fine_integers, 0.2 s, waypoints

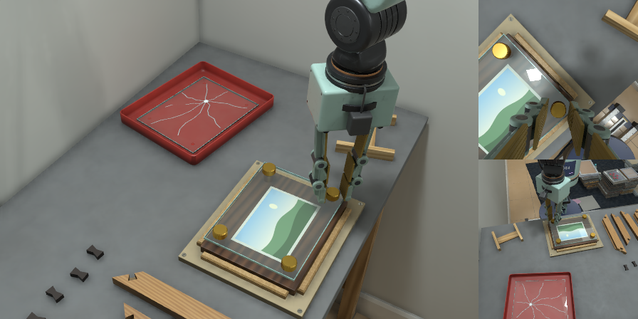R 654 -221 76, 0 0 -100, -78 -62 0, 34. Camera 456 507 808, 35 -65 -68, -87 -49 2
65415,-22090,7569,-28276,13678,79,3436

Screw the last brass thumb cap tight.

65442,-22120,7578,-29556,10648,80,42
